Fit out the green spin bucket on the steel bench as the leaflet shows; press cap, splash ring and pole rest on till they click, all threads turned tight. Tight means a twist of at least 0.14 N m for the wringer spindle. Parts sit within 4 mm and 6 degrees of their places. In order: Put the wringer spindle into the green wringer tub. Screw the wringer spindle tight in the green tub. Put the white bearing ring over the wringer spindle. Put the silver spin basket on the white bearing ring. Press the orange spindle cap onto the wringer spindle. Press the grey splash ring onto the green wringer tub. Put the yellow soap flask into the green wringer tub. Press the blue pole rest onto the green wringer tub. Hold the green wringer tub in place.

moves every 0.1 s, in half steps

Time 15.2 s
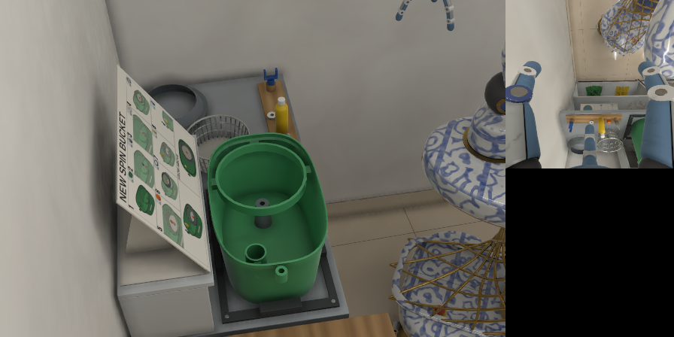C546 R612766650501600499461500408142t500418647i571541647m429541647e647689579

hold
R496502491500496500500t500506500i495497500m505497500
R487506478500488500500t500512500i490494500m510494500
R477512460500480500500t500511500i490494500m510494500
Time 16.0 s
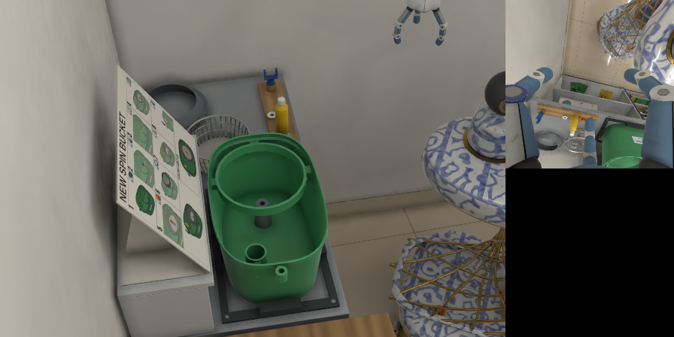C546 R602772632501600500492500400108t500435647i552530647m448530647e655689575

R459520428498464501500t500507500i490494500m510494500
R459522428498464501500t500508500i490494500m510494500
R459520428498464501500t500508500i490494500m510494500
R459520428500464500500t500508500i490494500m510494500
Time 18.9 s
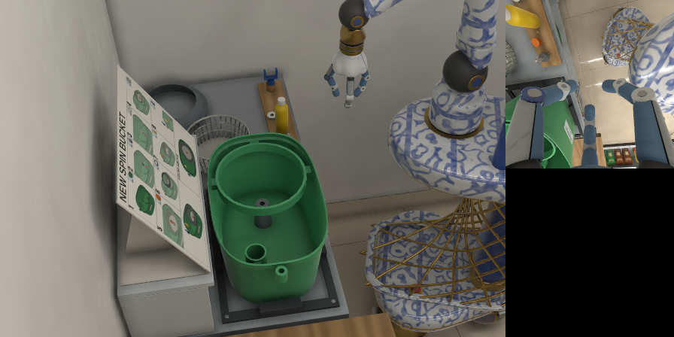C546 R549787590500600500587500450043t500471646i525515646m475515646e622689598

B548469550
B548470550
B548471548
B546472546
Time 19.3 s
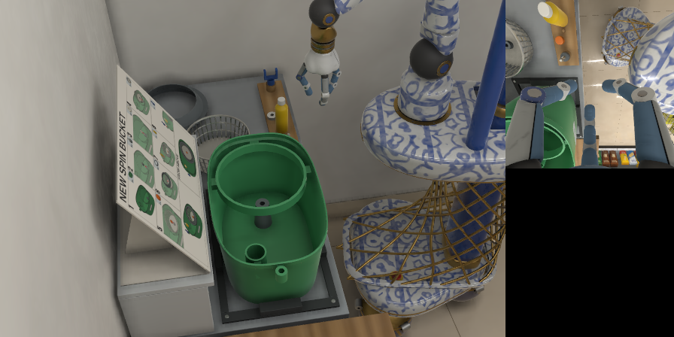C546 R532787593500600500593500463043t500471646i525515646m475515646e603689612

B542473542
B537476538
B532479534
B527482529
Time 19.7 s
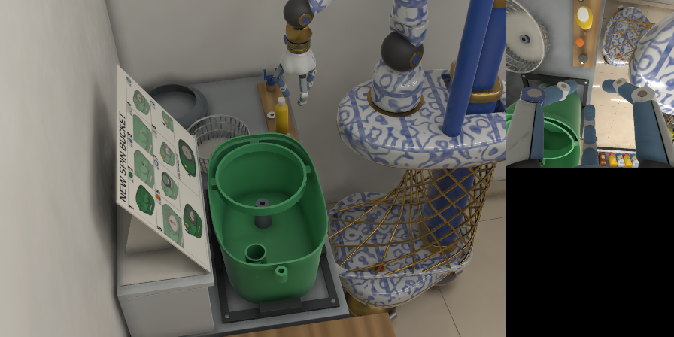C546 R518787593500600500597500475043t500471646i525515646m475515646e586689621

B522486522
B515490515
B509494509
hold
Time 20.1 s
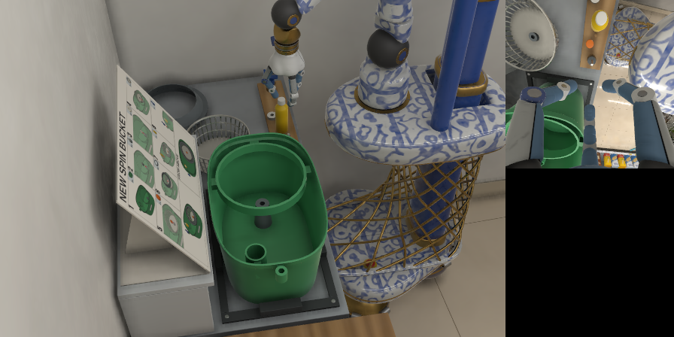C546 R512787593500600500598500480043t500471646i525515646m475515646e578689624

hold
hold
hold
hold
hold
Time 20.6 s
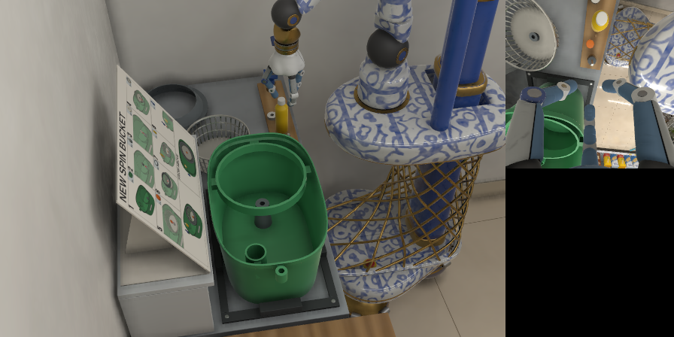C546 R512787593500600500598500480043t500471646i525515646m475515646e578689624

R500514500500494500500
R501532502500484500500
R501552502500476500500
R501566502500470500500
